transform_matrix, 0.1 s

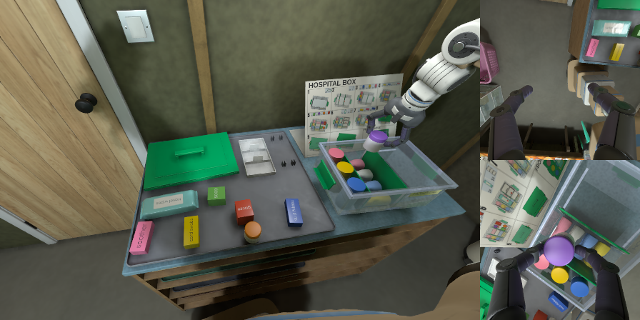R 424 -594 200, 25 -12 -96, -92 -32 -20, 45, tips 0 -31 146, 0 31 146. L 368 348 385, 0 0 -100, 0 -100 0, 91, tips 0 54 146, 0 -53 147. Base. Head -18 46. Camera 96 -26 600, 66 -21 -72, -31 -95 0
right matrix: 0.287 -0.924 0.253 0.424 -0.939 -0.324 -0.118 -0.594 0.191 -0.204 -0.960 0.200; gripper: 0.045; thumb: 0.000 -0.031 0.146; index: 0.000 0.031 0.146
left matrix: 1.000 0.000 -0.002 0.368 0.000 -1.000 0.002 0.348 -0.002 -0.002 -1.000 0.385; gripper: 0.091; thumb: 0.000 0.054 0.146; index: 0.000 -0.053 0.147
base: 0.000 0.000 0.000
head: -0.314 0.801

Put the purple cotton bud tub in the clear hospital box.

right matrix: 0.205 -0.948 0.245 0.422 -0.960 -0.243 -0.139 -0.608 0.192 -0.206 -0.960 0.198; gripper: 0.031; thumb: 0.000 -0.023 0.144; index: 0.000 0.017 0.143
left gripper: 0.092; thumb: 0.000 0.055 0.146; index: 0.000 -0.054 0.147
head: -0.314 0.802
